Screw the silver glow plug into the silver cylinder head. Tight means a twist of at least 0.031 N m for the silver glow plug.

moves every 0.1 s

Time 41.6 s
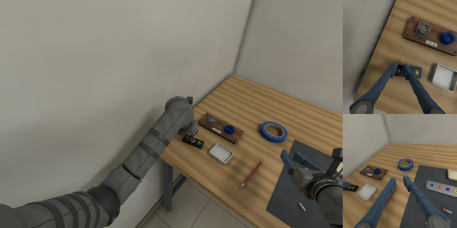C543 R599625336517547587598500480022e645552236 L521654380522590539587500451015e456622294

hold
hold
hold
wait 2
L500498500
L500493500
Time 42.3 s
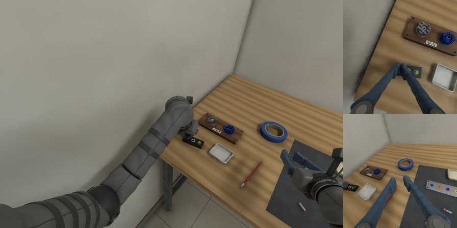C543 R599625336517547587598500480022e645552236 L521653380522590538587500451000e456622295

L500487500
L501482501
L507479506500497500500
L514478512500494500500
L524479520500491500500
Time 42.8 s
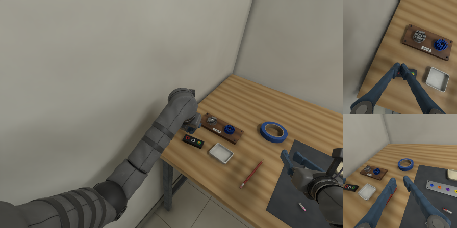C543 R599625336517547587598500480022e645552236 L524645383520590539589500455000e460620297

L532481527500488501500
L538486532500487501500
L541491535501486500500
L542494536501486500500
L542496535501486499500
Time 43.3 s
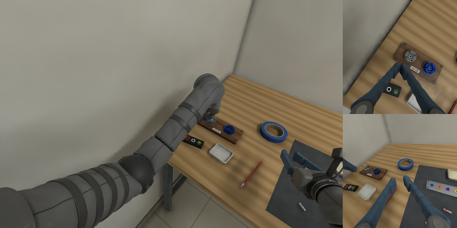C543 R599625336517547586598500480022e645552236 L540641396511590542596500473000e478605307

L540499533501487500500
L534503529502488499500
L523508520502491499500
L511513511501493499500
L504515504
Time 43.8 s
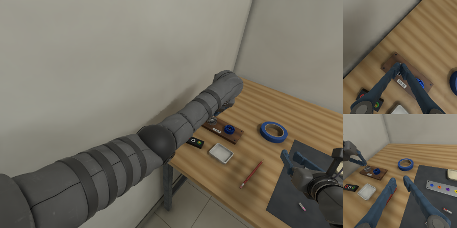C543 R599625336517547586598500480022e645552236 L551643405505590544599500487000e491586315

L501514501
L501511500
L500509500
L500506500
L500505500
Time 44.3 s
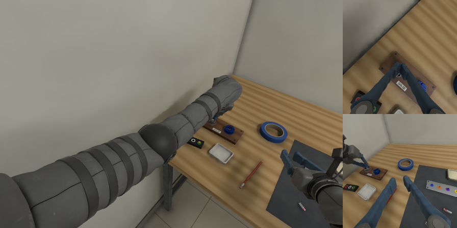C543 R599625336517547587598500480022e645552236 L552647405505590544599500488000e492585315

hold
L500503500
hold
hold
L501501500
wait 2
